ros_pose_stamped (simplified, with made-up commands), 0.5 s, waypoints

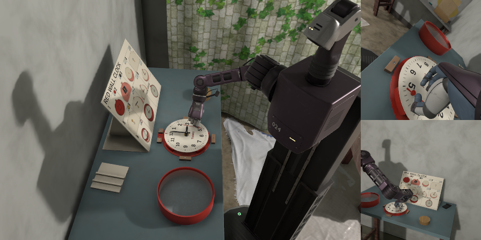R 96 -426 45, -2 -2 -100, 77 64 -3, 9, tips 14 24 90, 14 55 92, 5 36 62, -8 34 55, -18 33 50. Base. Camera 756 319 1092, -42 -56 -72, -81 59 1
pose: {position: {x: 0.0965, y: -0.4262, z: 0.0453}, orientation: {x: -0.424, y: -0.906, z: 0.013, w: 0.005}}
gripper: {position: 0.0094}
thumb: {thumb_x: 0.0142, thumb_y: 0.0237, thumb_z: 0.0905}
index: {index_x: 0.0145, index_y: 0.0553, index_z: 0.0916}
middle: {middle_x: 0.0054, middle_y: 0.0361, middle_z: 0.0619}
ring: {ring_x: -0.0079, ring_y: 0.0339, ring_z: 0.0553}
little: {little_x: -0.0183, little_y: 0.0329, little_z: 0.0499}
base: {forward: 0.0000, left: 0.0000, turn_left: 0.000}

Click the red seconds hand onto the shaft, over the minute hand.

pose: {position: {x: 0.0965, y: -0.4262, z: 0.0453}, orientation: {x: -0.422, y: -0.907, z: -0.002, w: 0.000}}
thumb: {thumb_x: 0.0143, thumb_y: 0.0245, thumb_z: 0.0905}
index: {index_x: 0.0142, index_y: 0.0558, index_z: 0.0917}
middle: {middle_x: 0.0054, middle_y: 0.0361, middle_z: 0.0621}
ring: {ring_x: -0.0080, ring_y: 0.0337, ring_z: 0.0547}
little: {little_x: -0.0182, little_y: 0.0329, little_z: 0.0500}
base: {forward: 0.0002, left: -0.0003, turn_left: 0.000}
